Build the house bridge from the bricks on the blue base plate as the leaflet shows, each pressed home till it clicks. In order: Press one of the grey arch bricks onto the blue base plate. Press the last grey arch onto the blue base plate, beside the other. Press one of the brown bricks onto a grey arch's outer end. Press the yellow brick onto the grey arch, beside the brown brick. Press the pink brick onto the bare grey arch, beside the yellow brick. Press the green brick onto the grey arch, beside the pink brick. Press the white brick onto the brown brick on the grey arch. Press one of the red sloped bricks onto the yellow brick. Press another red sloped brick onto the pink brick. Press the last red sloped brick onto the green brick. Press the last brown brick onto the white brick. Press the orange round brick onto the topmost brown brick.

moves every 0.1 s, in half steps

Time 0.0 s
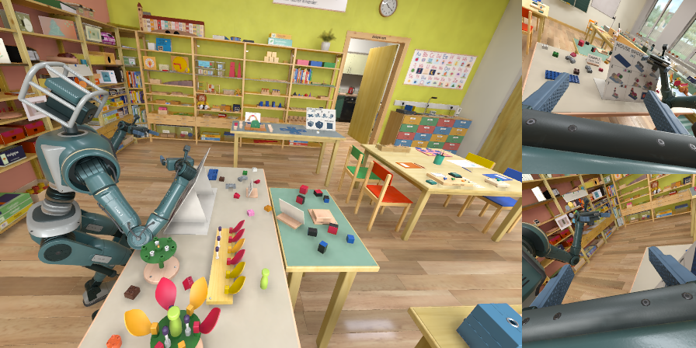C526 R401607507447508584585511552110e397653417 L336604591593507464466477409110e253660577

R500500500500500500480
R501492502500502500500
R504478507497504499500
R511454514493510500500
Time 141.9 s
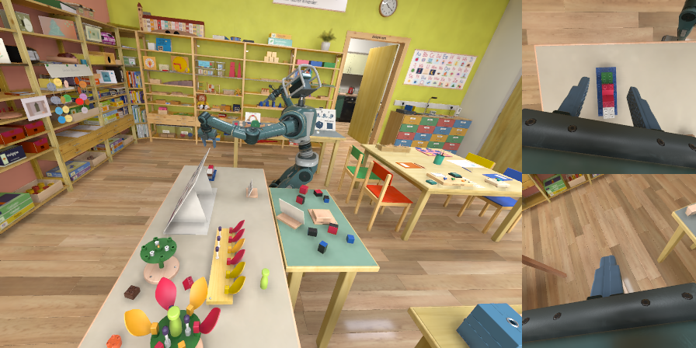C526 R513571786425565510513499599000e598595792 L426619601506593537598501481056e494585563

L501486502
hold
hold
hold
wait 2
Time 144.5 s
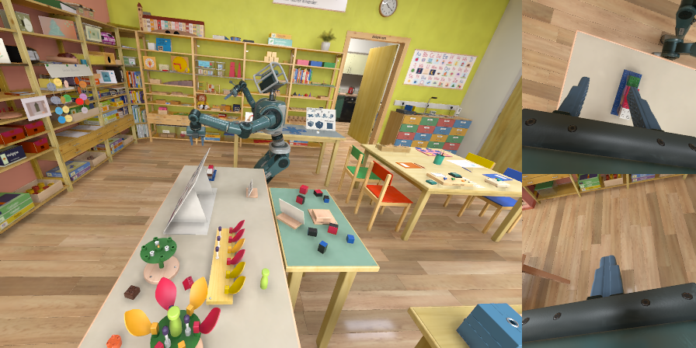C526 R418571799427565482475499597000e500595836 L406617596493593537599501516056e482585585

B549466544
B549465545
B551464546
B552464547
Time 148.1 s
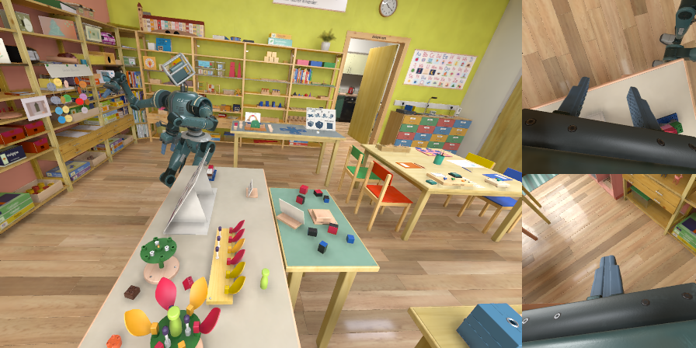C526 R215571682473565430407499536000e229595766 L373617554466593516544501590056e426585610

hold
hold
B501500501
B503499502
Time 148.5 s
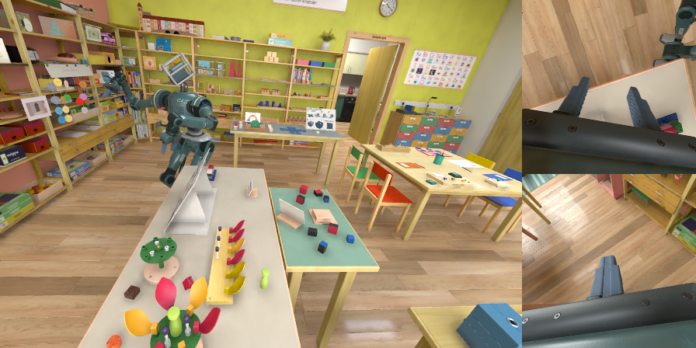C526 R215571681473565429407499536000e229595766 L373617554466593516544501590056e426585610

B506497503
B510496505
B513495508
B516494510
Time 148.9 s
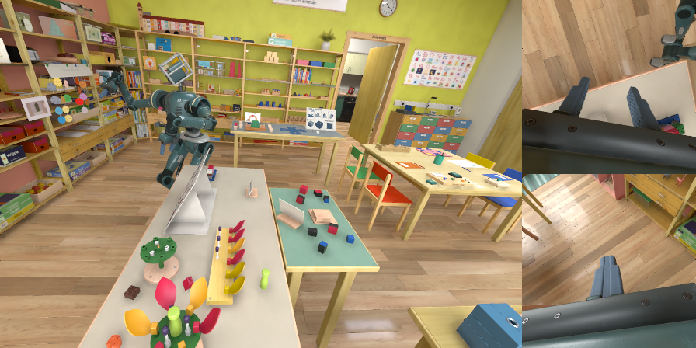C526 R212571675474565429406499534000e225595761 L373617551465593515542501591056e424585609

B519492511
B521491512
B524490514
B527490516
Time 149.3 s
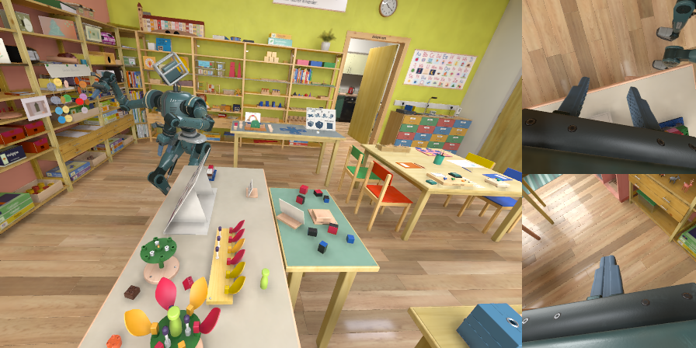C526 R205571663477565428405499530000e215595750 L371617546465593513538501592056e420585605

B530489517
B533487519
B535486521
B538485523
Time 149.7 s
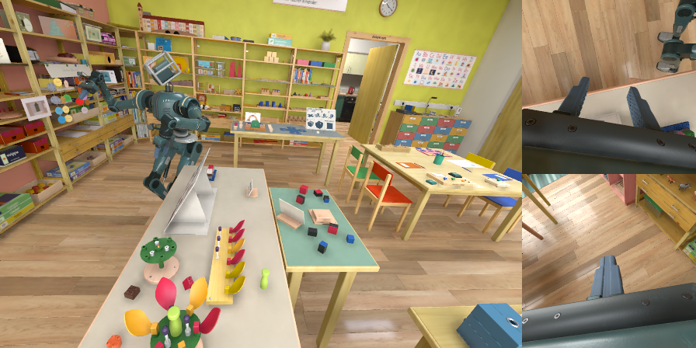C526 R197571644482565427403499524000e202595732 L369617537464593511532501595056e415585600

B541484524
B544483525
B546483526
B548482528
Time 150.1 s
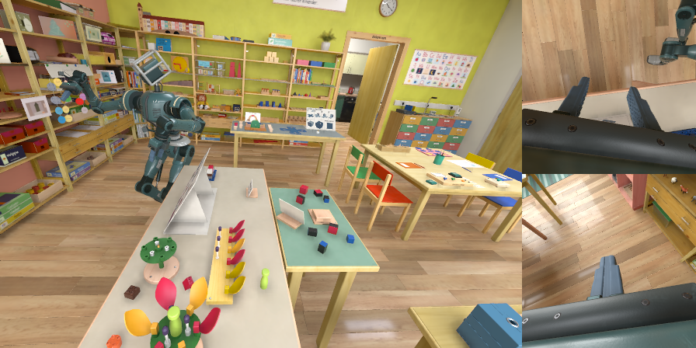C526 R187571617487565425401499516000e186595706 L368617525463593508525501597056e409585591

B550481529
B552480530
B554480532
B556479533
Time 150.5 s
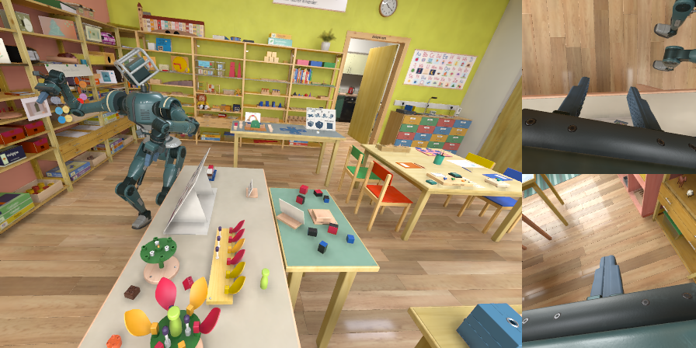C526 R179571585495565425400499507000e169595674 L368617510462593505515501599056e402585581

B558478534
B560478534
B562477536
B563477536
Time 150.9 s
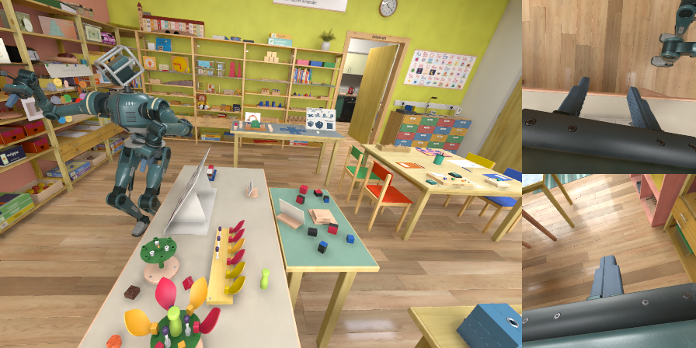C526 R173571547503566425400499496000e154595636 L369617494462593501504501600056e396585568

B564476537
B566476538
B567476539
B567476539
